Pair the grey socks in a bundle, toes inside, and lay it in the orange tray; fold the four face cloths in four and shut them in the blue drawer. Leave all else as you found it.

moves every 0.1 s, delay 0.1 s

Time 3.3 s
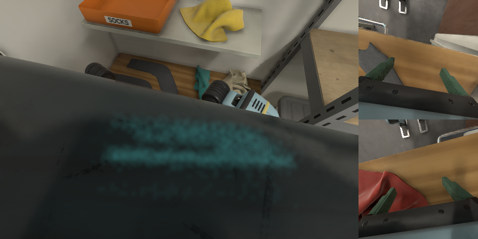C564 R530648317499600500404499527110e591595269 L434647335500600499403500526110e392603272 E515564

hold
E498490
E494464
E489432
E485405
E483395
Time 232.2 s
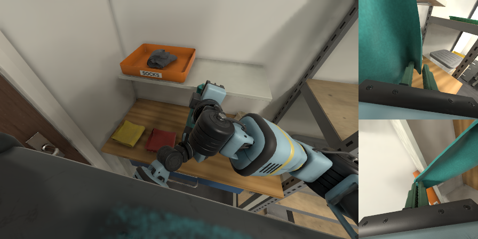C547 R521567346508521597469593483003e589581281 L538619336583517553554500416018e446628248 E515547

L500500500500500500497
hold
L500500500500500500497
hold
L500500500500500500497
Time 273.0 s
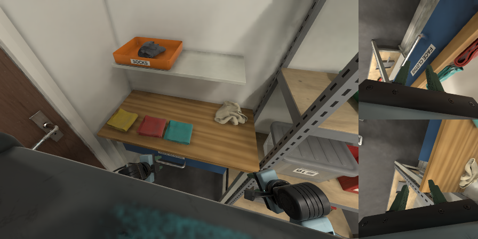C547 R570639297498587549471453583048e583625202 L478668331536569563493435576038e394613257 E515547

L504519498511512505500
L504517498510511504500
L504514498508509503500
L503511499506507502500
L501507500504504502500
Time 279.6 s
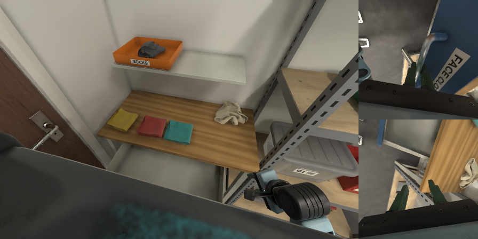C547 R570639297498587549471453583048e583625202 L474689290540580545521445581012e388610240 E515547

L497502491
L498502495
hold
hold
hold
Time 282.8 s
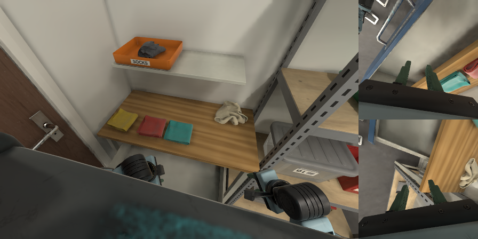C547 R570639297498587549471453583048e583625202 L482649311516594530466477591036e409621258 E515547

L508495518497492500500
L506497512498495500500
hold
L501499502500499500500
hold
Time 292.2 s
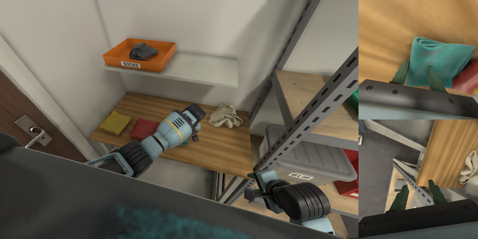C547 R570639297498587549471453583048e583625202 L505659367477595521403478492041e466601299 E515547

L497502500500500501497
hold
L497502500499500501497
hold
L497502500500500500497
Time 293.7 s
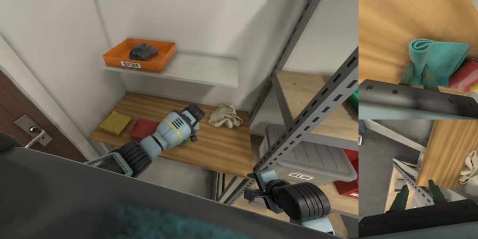C547 R570639297498587549471453583048e583625203 L502659367474594520404475492023e465601300 E515547

L497502500
hold
hold
hold
L499503500500500500495
hold
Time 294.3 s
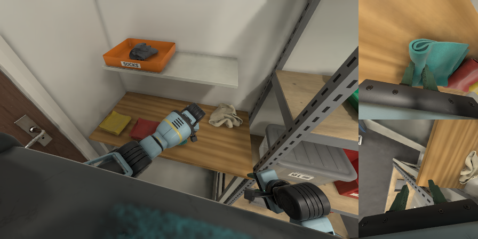C547 R570639297498587549471453583048e583625203 L502659367473594520404474492018e465601300 E515547

L499503500500500500495
hold
L499503500499500500495
hold
L499504500500500500495
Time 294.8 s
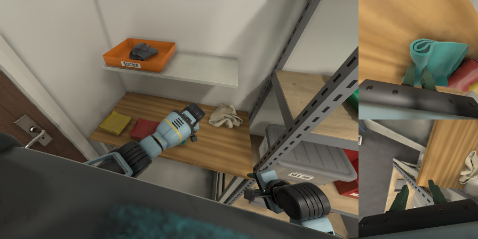C547 R570639297498587549471453583048e583625203 L502658367473594520404474492015e465601300 E515547

L499503500
L497500499500500499504
L495497499500500497500
L492491498500500495500
L490485498500500494500
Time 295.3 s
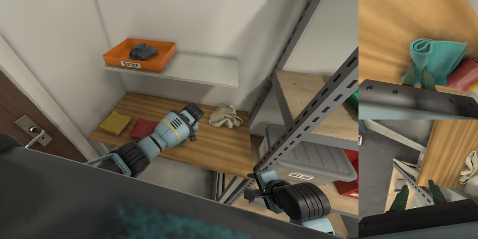C547 R570639297498587549471453583048e583625202 L501657367476595521403477492014e461604299 E515547

L489481498500500493504
L489479498500500493500
L489476498501500494500
L489474499501500495500
L489472500501500496500
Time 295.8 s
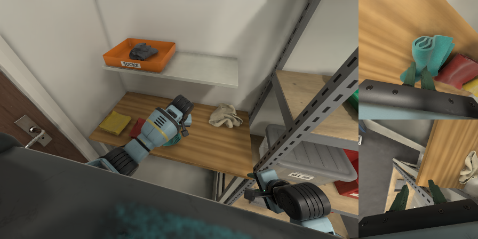C547 R570639297498587549471453583048e583625202 L495645366488597522401489492013e451608297 E515547

L489471500501499496500e487498505
L490473499501499496500
L490475499501500496500
L490482499501501496500
L490489497501501496500
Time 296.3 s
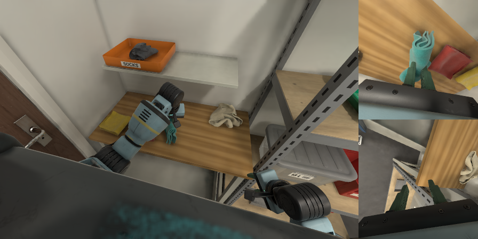C547 R570639297498587549471453583048e583625202 L489630366495597525400497492013e445607299 E515547

L490496493502502497500
L489499488503504498500
L488500482503505499500
L487500478502505499500
L486501475502505499500
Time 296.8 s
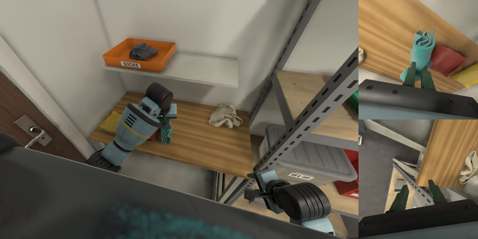C547 R570639297498587549471453583048e583625202 L483628359501596530400502498013e436613292 E515547

L486502473502505499500
L486502474502505499500
L486501476502505499500
L485502478500505500500
L484505479499504500500
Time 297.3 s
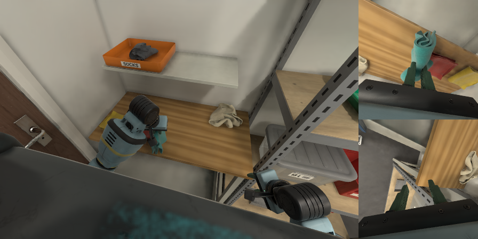C547 R570639297498587549471453583048e583625202 L475628345506594533400503507013e425618281 E515547

L484507479498504500500
L484509478498504500500
L482511478498504500500
L483512479498504500500
L483513481498504501500
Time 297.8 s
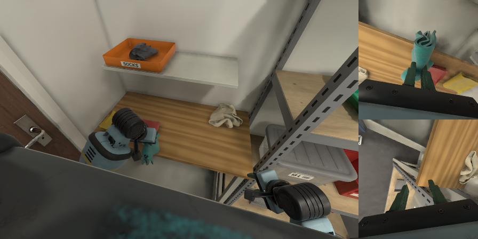C547 R570639297498587549471453583048e583625202 L465633333508595530401503515013e413620269 E515547

L484515483498505500500
L485516486499504500500
L486516489499504500500
L487517492497503501500
L488519495496503502500
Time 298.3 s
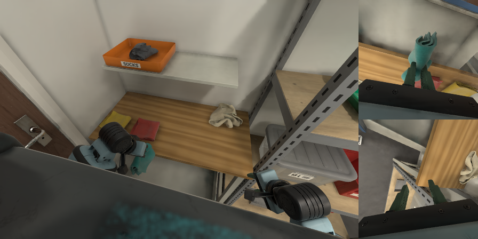C547 R570639297498587549471453583048e583625202 L457641325509596526403503522013e404618259 E515547

L489521496496502503500
L489523497496502503500
L490523497497502502500
L492520498497501502500
L495514500498501502500
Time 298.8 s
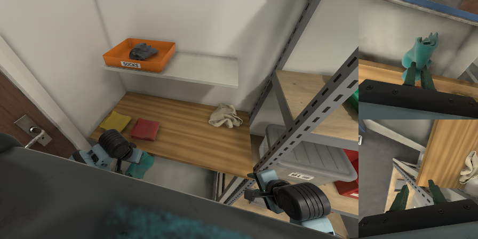C547 R570639297498587549471453583048e583625202 L451653323506598519403501525013e400617255 E515547

L497509501499501501500
L498505500
hold
hold
hold
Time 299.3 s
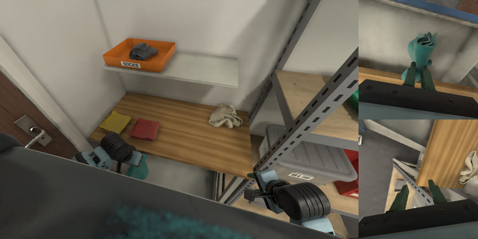C547 R570639297498587549471453583048e583625202 L450657323505598517403500526013e400617255 E515547

hold
hold
hold
hold
hold
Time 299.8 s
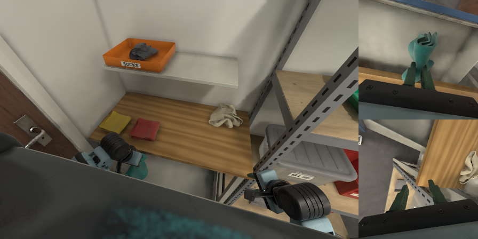C547 R570639297498587549471453583048e583625202 L450657323505598517403500526013e400617255 E515547

hold
hold
hold
hold
hold
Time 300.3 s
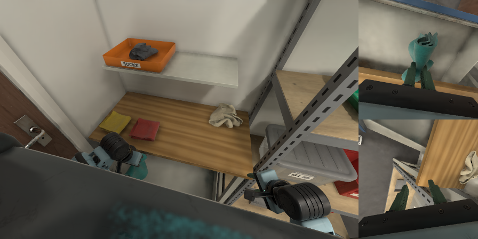C547 R570639297498587549471453583048e583625202 L450657323505598517403500526013e400617255 E515547

hold
hold
hold
hold
hold
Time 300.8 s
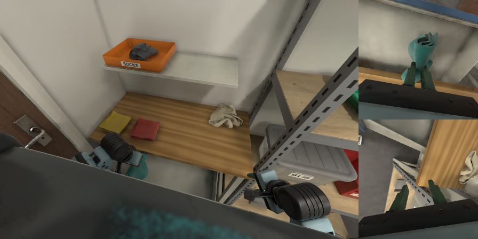C547 R570639297498587549471453583048e583625202 L450657323505598517403500526013e400617255 E515547

hold
hold
hold
hold
L500501500500500502500
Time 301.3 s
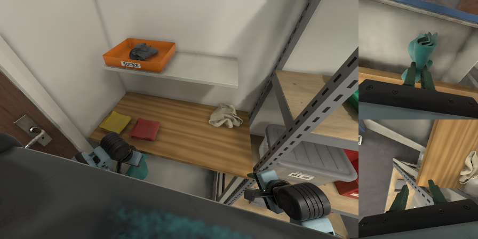C547 R570639297498587549471453583048e583625202 L450657323505598517403500526013e400617255 E515547

L500503500500500504500
L502506500501500506500
L503507500502500508500
L504508500502500510500
L505509499502500510500
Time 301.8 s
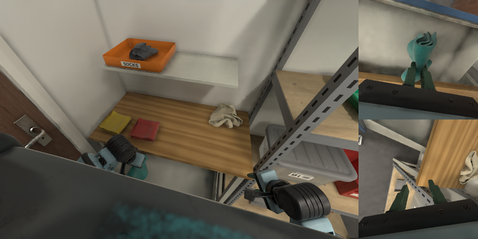C547 R570639297498587549471453583048e583625202 L451659323494598519404490526013e403619257 E515547

L506510498502500509500
L508511497501500508500
L511511497501500506500
L513511497501500505500
L514511496500500505500
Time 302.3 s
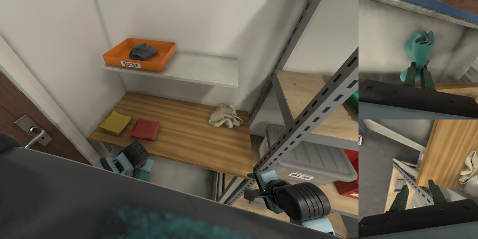C547 R570639297498587549471453583048e583625202 L455665322480596521407475526013e410621259 E515547

L514511496500499505500
L515511496
L514512496500500502500
L513512496500500503500
L513512497501500503500
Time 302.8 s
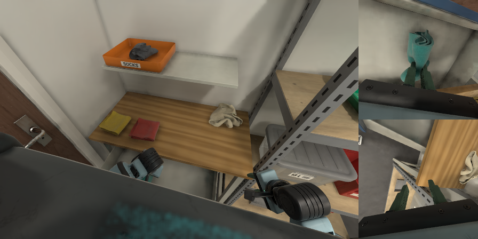C547 R570639297498587549471453583048e583625202 L463672319474594520408469525013e419624260 E515547

L514512497501500502500
L514512496500500502500
L513511496500500502500
L514512497500500502500
L514512498
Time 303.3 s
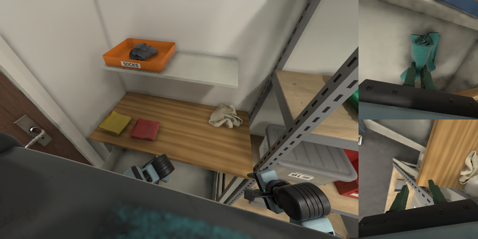C547 R570639297498587549471453583048e583625202 L470679317470593521410465525013e427626260 E515547

L513512498501500502500
L511510498
L510509498
L508507498500500501500
L504504499
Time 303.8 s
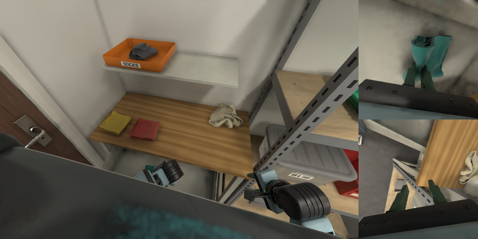C547 R570639297498587549471453583048e583625202 L477685316468592521410463525013e433626261 E515547

L502502500
hold
hold
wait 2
L503500499500500499540
L508499498
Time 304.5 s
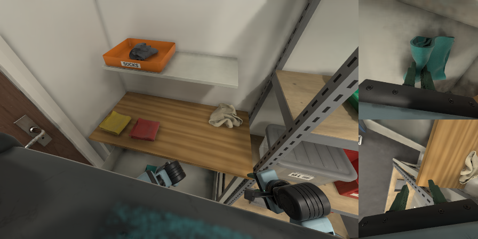C547 R570639297498587549471453583048e583625202 L478685316468592521410463525013e434626261 E515547

L513498496499500498500
L515497496499500496500
L515493496498500494500e502500501
L514488496498500493500
L509483497499500493500
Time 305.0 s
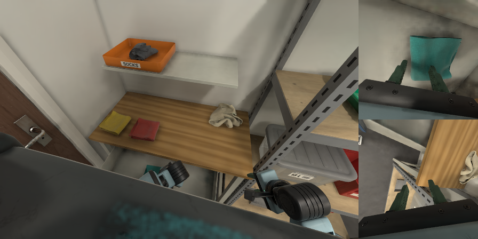C547 R570639297498587549471453583048e583625202 L485683314475595519408470525053e436627260 E515547

L504481498499500494500
L499481500499500495500
L495481501500500495500
L493481502500500496500
L493480502500500496500
